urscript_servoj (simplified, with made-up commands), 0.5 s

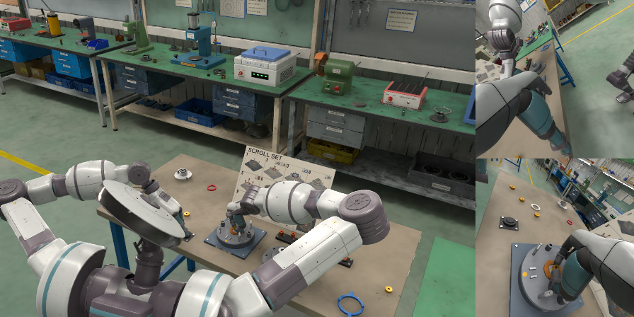R joints -22 134 52 122 75 -36 44, 684 -85 48, 2 0 -100, 77 64 2, 2, tips 24 42 133, 27 73 136, 8 55 78. L joints 135 64 -92 125 118 -62 -36, 550 144 100, 0 0 -100, 4 100 0, 85, tips 22 14 152, 22 -129 153, 8 -54 93. Torso joints 304. Base. Camera -526 -457 1104, 83 25 -50, 29 -96 0
right: servoj([-0.3786, 2.3357, 0.9065, 2.1274, 1.3172, -0.6353, 0.7634])
right: rq_move(251)
right: set_thumb([0.024, 0.042, 0.133])
right: set_index([0.027, 0.073, 0.136])
right: set_middle([0.008, 0.055, 0.078])
left: servoj([2.3537, 1.1221, -1.6000, 2.1849, 2.0628, -1.0839, -0.6221])
left: rq_move(72)
left: set_thumb([0.022, 0.014, 0.152])
left: set_index([0.022, -0.129, 0.153])
left: set_middle([0.008, -0.054, 0.093])
set_torso([0.304])
set_base([0.000, 0.000, 0.0000])

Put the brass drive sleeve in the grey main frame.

right: servoj([-0.3853, 2.3356, 0.9029, 2.1286, 1.3064, -0.6328, 0.7697])
right: rq_move(255)
right: set_thumb([0.025, 0.049, 0.130])
right: set_index([0.028, 0.065, 0.132])
right: set_middle([0.008, 0.055, 0.079])
left: servoj([2.3553, 1.1180, -1.5991, 2.1865, 2.0616, -1.0827, -0.6156])
left: rq_move(75)
left: set_thumb([0.022, 0.011, 0.152])
set_base([0.000, 0.000, -0.0001])
